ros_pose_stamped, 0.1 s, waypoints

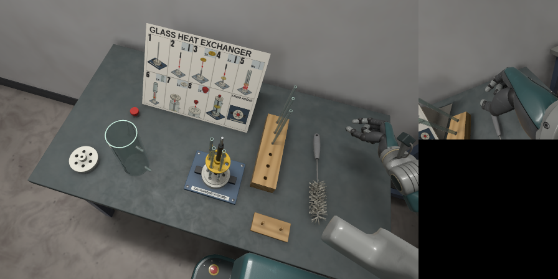R 592 -152 207, 40 75 -53, 88 -47 0, 10, tips 15 29 124, 15 64 126, 7 44 74, -10 40 66, -22 39 59. Base. Camera 52 172 918, 45 10 -89, 29 -96 4
pose: {position: {x: 0.5918, y: -0.1515, z: 0.2066}, orientation: {x: -0.750, y: -0.451, z: -0.414, w: 0.249}}
gripper: {position: 0.0101}
thumb: {thumb_x: 0.0146, thumb_y: 0.0289, thumb_z: 0.1242}
index: {index_x: 0.0153, index_y: 0.0645, index_z: 0.1257}
middle: {middle_x: 0.0067, middle_y: 0.0435, middle_z: 0.0740}
ring: {ring_x: -0.0096, ring_y: 0.0403, ring_z: 0.0659}
little: {little_x: -0.0215, little_y: 0.0394, little_z: 0.0591}
base: {forward: 0.0000, left: 0.0000, turn_left: 0.000}

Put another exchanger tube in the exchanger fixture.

pose: {position: {x: 0.5854, y: -0.1323, z: 0.2072}, orientation: {x: -0.731, y: -0.481, z: -0.404, w: 0.267}}
thumb: {thumb_x: 0.0147, thumb_y: 0.0288, thumb_z: 0.1242}
index: {index_x: 0.0152, index_y: 0.0646, index_z: 0.1257}
middle: {middle_x: 0.0066, middle_y: 0.0432, middle_z: 0.0736}
ring: {ring_x: -0.0096, ring_y: 0.0403, ring_z: 0.0661}
little: {little_x: -0.0214, little_y: 0.0394, little_z: 0.0588}
base: {forward: -0.0001, left: -0.0006, turn_left: 0.000}
